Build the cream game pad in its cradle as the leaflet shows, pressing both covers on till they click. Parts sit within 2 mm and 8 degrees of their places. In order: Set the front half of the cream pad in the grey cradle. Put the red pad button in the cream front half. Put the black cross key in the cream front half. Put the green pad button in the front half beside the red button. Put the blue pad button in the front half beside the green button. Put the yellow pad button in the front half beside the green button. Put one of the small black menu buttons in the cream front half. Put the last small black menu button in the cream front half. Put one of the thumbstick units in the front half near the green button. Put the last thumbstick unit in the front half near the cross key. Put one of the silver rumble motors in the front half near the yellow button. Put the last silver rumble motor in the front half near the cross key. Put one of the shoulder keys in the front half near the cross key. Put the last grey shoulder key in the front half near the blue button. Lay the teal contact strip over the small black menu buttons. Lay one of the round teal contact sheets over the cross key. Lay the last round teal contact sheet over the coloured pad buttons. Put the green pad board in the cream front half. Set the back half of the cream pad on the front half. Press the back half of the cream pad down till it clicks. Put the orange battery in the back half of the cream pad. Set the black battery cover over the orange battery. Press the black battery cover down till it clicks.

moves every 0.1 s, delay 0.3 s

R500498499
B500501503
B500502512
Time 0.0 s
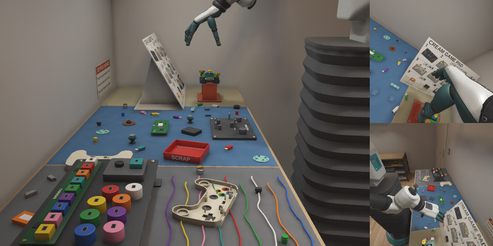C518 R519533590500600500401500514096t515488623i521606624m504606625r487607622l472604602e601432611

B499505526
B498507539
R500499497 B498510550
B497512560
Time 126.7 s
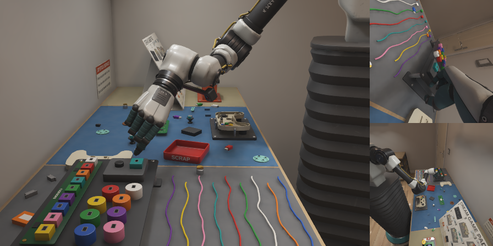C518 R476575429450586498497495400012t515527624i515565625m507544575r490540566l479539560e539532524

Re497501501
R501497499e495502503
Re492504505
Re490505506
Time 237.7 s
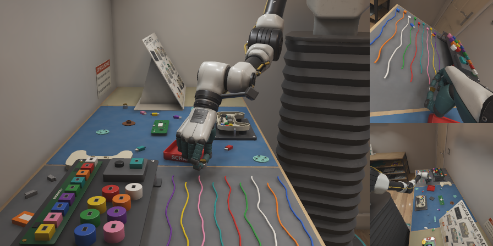C518 R511590435500600500456500410005t518532606i518560608m506544568r490541561l478540555e564528523

hold
R502487503
R504476507500499500500
R510472519500492500500
R517476531500484500500
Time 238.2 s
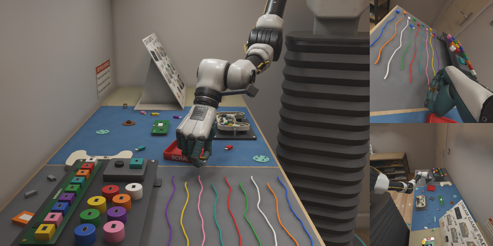C518 R511589436500600500456500410005t518532606i518560608m506544568r490541561l478540555e564528524

R522483540500475500500
R523489542500470500500
R522496541500467500500
R521498539501467499500
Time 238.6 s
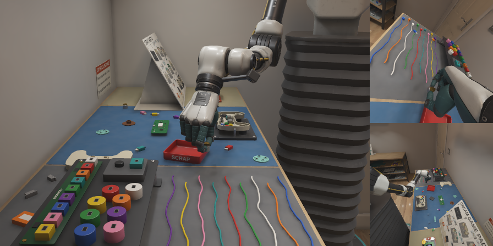C518 R514580442500600500465500406005t518532606i518560608m506544568r490541561l478540555e565534531

R520499536501467499500
R520499534500467499500
R519499534500466499500
R519499535500466499500
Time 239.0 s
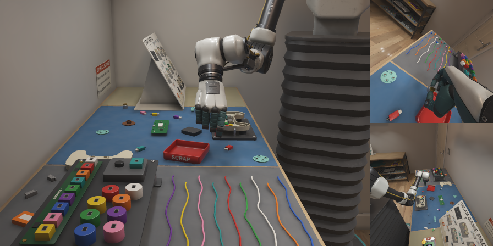C518 R521578455499600499500499400005t518532606i518560608m506544568r490541561l478540555e562541547

R518498535500466500500
R519499535500466500500
R520499537501466499500
R521499538501467499500t499501500
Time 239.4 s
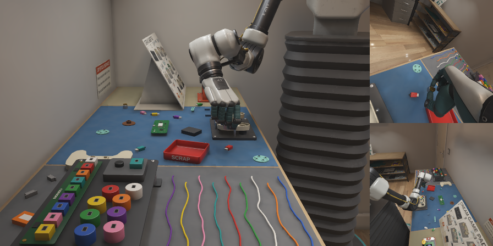C518 R529578469499600500542500409005t518532606i518560608m506544568r490541561l478540555e556542558

R522501540501469499500
R522504540500471499500
R519509536501478499500
R515513527501485500500
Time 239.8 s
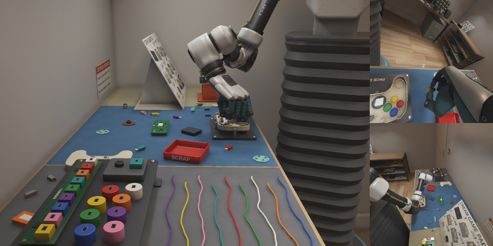C518 R537578484499600500581500441005t518532606i518560608m506544568r490541561l478540555e553541565

R509513516501493500500
R505511507
R502507501
R501504499
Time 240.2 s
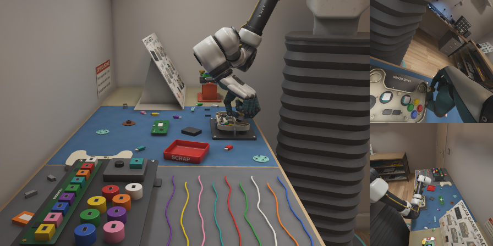C518 R544581498499600500595500468006t518532607i518561608m506544568r490541561l478540555e554543573

hold
hold
R501498500
hold
